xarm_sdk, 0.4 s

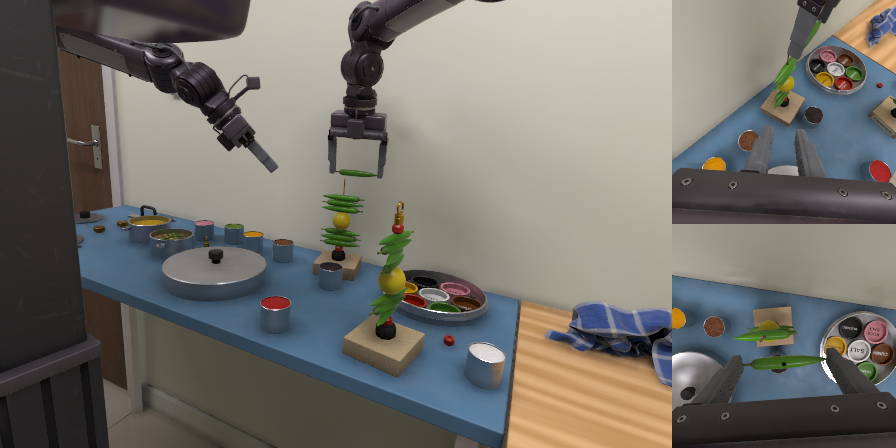R 504 -42 1070, 16 7 -98, 39 -92 0, 94. L 385 101 1069, 53 -45 -72, -65 -76 -1, 25. Base. Camera -233 -510 1188, 79 55 -27, 59 -81 7
right.set_servo_cartesian([503.8, -41.9, 1069.9, 179.9, -10.0, 23.1])
right.set_gripper_position(729)
left.set_servo_cartesian([385.2, 100.8, 1068.6, -179.6, -44.1, -40.6])
left.set_gripper_position(192)
base.move(0.0, 0.0, 0.0)

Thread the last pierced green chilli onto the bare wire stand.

right.set_servo_cartesian([514.2, -6.8, 1076.9, 179.9, -9.9, 23.2])
right.set_gripper_position(715)
left.set_servo_cartesian([385.4, 102.0, 1068.5, -179.7, -44.1, -40.5])
base.move(0.0, 0.1, 0.0)
